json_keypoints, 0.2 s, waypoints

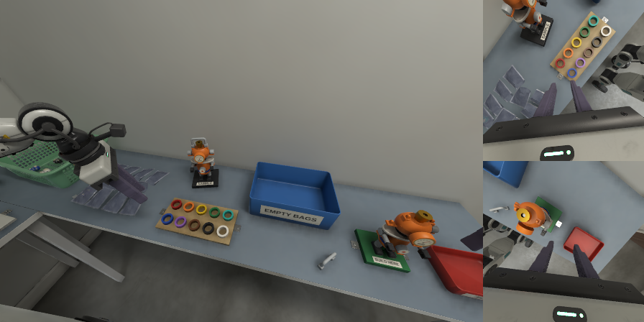R 421 -451 178, 0 0 -100, 40 -92 0, 51. L 383 386 143, 18 -18 -97, -68 -73 1, 36. Base. Head 13 40. Camera 153 19 529, 75 17 -64, 23 -97 0
{"right": {"points": [420.8, -451.2, 297.7, 406.9, -418.1, 177.9, 434.9, -483.1, 177.5]}, "left": {"points": [361.5, 406.8, 259.2, 363.3, 365.1, 143.2, 401.7, 406.3, 142.7]}, "base": [0.0, 0.0, 0.000], "head": [0.230, 0.699]}

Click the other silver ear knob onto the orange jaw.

{"right": {"points": [420.0, -449.9, 297.6, 407.6, -417.1, 177.5, 435.6, -482.2, 177.7]}, "left": {"points": [358.4, 524.7, 240.6, 367.7, 485.1, 124.3, 398.6, 532.3, 124.3]}}
